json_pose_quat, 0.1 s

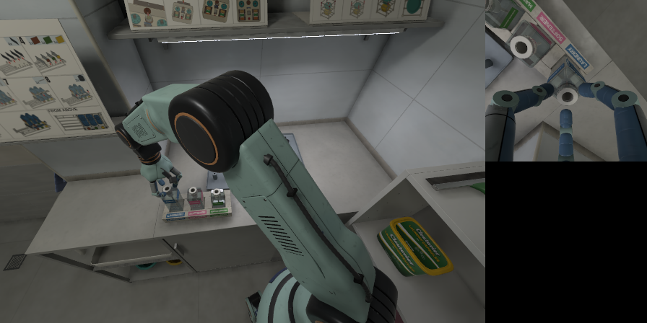R 476 307 1002, -3 2 -100, 0 100 2, 38, tips 0 -27 146, 24 14 146, -24 14 147. Base. Camera 41 182 1561, 61 -24 -76, -37 -93 0
{"arm": {"position": [0.476, 0.307, 1.002], "rotation": [0.015, 0.000, -1.000, -0.008], "gripper": 0.038, "thumb": [0.000, -0.027, 0.146], "index": [0.024, 0.014, 0.146], "middle": [-0.024, 0.014, 0.147]}, "base": [0.000, 0.000, 0.000]}

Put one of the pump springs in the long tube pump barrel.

{"arm": {"position": [0.477, 0.305, 1.009], "gripper": 0.032, "thumb": [0.000, -0.023, 0.146], "index": [0.020, 0.012, 0.146], "middle": [-0.020, 0.012, 0.147]}}
